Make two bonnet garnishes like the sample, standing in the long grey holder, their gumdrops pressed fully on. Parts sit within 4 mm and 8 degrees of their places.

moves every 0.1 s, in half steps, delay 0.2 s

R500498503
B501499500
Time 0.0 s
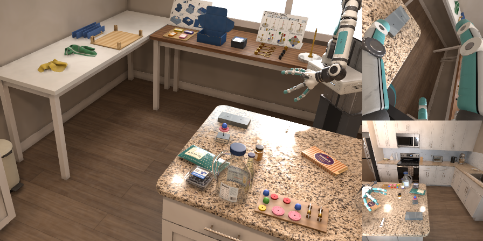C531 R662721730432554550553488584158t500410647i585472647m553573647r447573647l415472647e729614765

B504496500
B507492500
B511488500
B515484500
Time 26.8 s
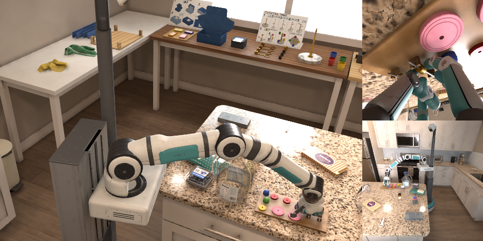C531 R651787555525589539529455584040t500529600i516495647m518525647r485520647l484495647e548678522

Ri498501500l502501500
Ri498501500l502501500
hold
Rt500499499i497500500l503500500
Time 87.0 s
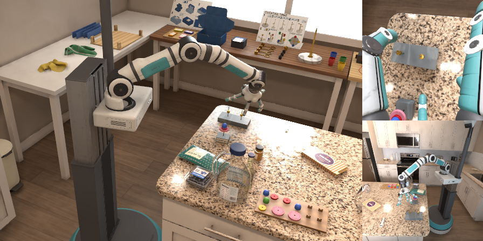C531 R605750727498583555537552423136t500426647i609465633m545562647r455562647l387463629e516655673

R521462486487456465500t500505500m493491500r507491500
R520464484487456465500t500506500m493491500r507491500
R518464483486456467500t500507500m493491500r507491500
R518464483486454469500t500507500m493490500r507491500
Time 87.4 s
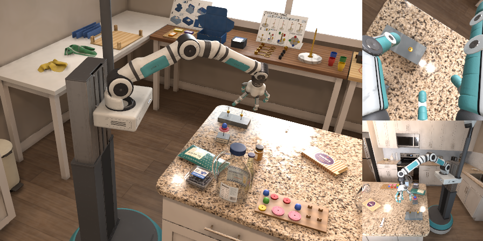C531 R611742724504588548572531438115t500432647i609465633m538552647r462552647l387463629e514653673

R518464483484454468500t500508500m493490500r507491500
R518466483484454468500t500508500m493490500r507490500
R516468483482454470500t500508500m493490500r507490500
R516470481481454472500t500508500m497496500r503495500
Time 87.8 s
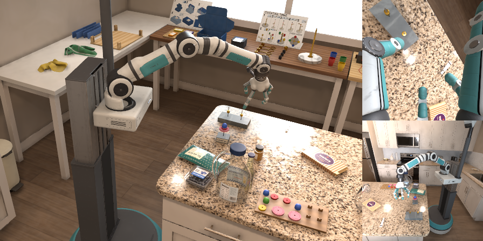C531 R616735720511591541594505465092t500441647i609465633m530541647r470542647l387463629e513651673

R516470481481454472500t500509500m497496500r503496500
R516472481480456476500t500511500m498497500r502497500
R512474482482460478500m499499500r501499500
R509480485487470483500t500506498i503499497m496494498r505494498l501500501
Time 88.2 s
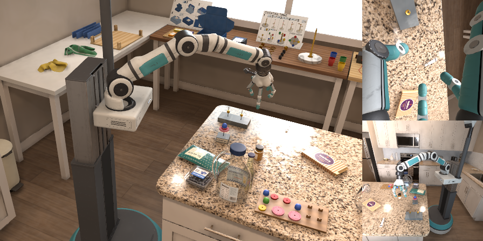C531 R620729716517593533598481501074t500451647i609465633m525535647r475535647l387463629e512649673

R504486491490480490500t500502500i504499496m499499500r501499500l500501500
R501492494495490495500t500502500r501499500l500500499
R498496498498496498500t500507499i503499498m498497499r503496499l501500501
Rt500502500i504498496m501501500r499501500l498499498
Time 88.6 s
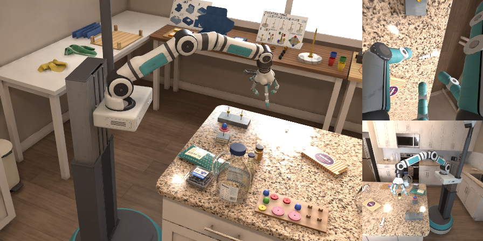C531 R623726714521594528593472523063t500458646i609465633m522531646r477531646l388464630e511648674

R496498497l496499496
Rl497499497
hold
Rl498499498
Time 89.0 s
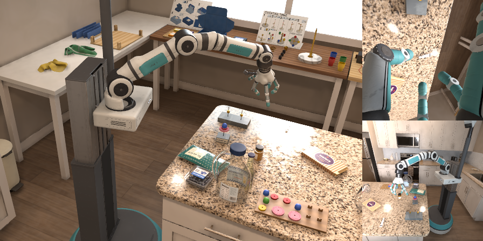C531 R623726714521594528593472524062t500461646i612463630m523531646r477531646l388464630e511648674

R495498497
hold
Rl499500499
hold
hold
